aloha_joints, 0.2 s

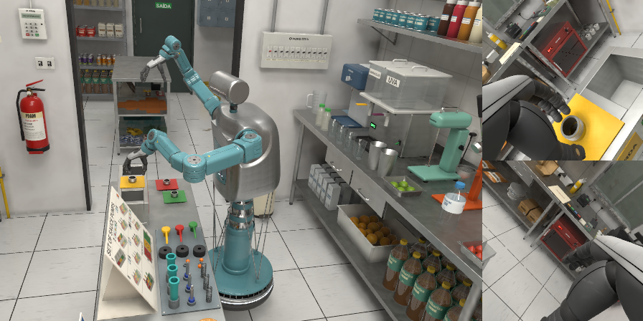R joints 149 70 -81 94 -84 110 -154, 403 -408 487, 0 0 -100, 100 0 0, 96, tips 15 -12 123, 21 106 124, 4 106 125. L joints 91 24 -79 99 56 -73 53, 557 22 163, -1 -4 -100, -92 40 0, 46, tips 15 -16 124, 24 -77 126, 6 -77 125. Torso joints 263. Base. Camera 731 1739 1039, -34 -84 -42, -94 34 8
[1.592, 0.427, -1.377, 1.728, 0.978, -1.281, 0.921, 0.48, 0.015, -0.016, 0.124, 0.024, -0.077, 0.126, 0.006, -0.077, 0.125, 2.594, 1.214, -1.413, 1.648, -1.463, 1.924, -2.682, 1.00, 0.015, -0.012, 0.123, 0.021, 0.106, 0.124, 0.004, 0.106, 0.125, 0.263, 0.000, 0.000, 0.000]

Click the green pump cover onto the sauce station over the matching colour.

[1.571, 0.455, -1.387, 1.919, 0.909, -1.400, 1.113, 0.59, 0.015, -0.011, 0.124, 0.024, -0.082, 0.126, 0.006, -0.082, 0.125, 2.594, 1.214, -1.413, 1.649, -1.463, 1.923, -2.682, 1.00, 0.015, -0.012, 0.123, 0.021, 0.106, 0.124, 0.004, 0.106, 0.125, 0.263, 0.000, 0.000, 0.000]
